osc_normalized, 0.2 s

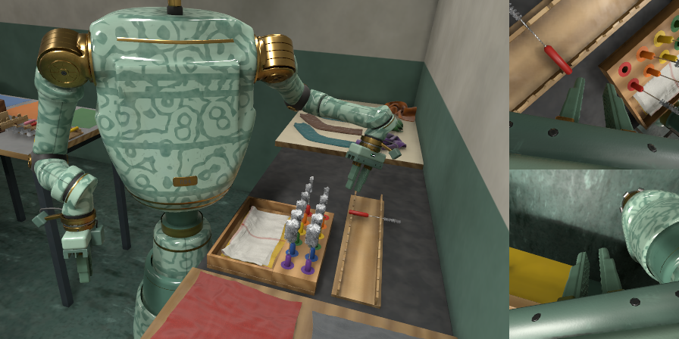R 247 -237 46, 13 -1 -99, -99 9 -13, 15. L 101 505 122, 18 -36 -92, 11 -92 38, 26. Base. Camera 987 -77 646, -86 26 -43, 27 96 5

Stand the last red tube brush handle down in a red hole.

[0.000, 0.000, 0.000, 0.000, 0.000, 0.000, 0.73, 0.021, 0.046, -0.007, -0.014, 0.157, 0.107, 0.53, 0.000, 0.000, 0.000]
